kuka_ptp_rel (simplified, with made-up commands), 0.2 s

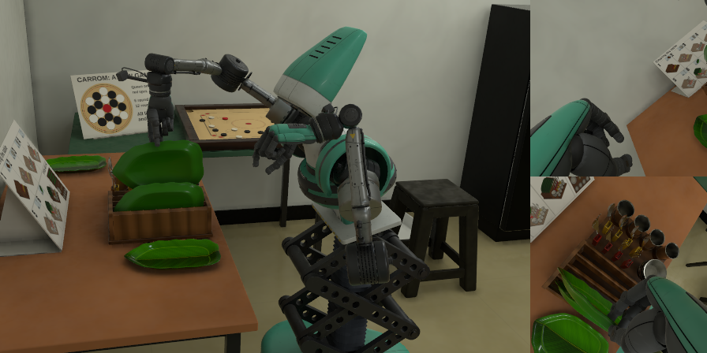R joints 142 22 -106 70 -61 102 -44, 579 -64 282, 0 57 -82, 1 -82 -57, 0, tips 14 39 123, 24 53 125, 3 50 124, -10 43 56, -22 41 51. L joints 41 59 49 139 86 -106 24, 371 330 350, 47 -9 -88, -87 14 -48, 8, tips 15 -30 125, 15 -63 126, 7 -44 74, -10 -40 66, -21 -39 59. Torso joints 130. Base. Camera 702 1559 816, -25 -90 -36, -97 25 4

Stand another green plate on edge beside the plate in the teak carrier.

R: PTP_REL {A1 -0.55, A2 0.41, A3 -0.19, A4 1.04, A5 -0.41, A6 -0.81, A7 0.31}
R: SET_middle({middle_x 0.1, middle_y 1.2, middle_z 0.9})
L: PTP_REL {A1 -0.03, A2 0.02, A3 -0.09, A4 -0.01, A5 -0.06, A6 0.07, A7 0.01}
L: GRIP(8.5)
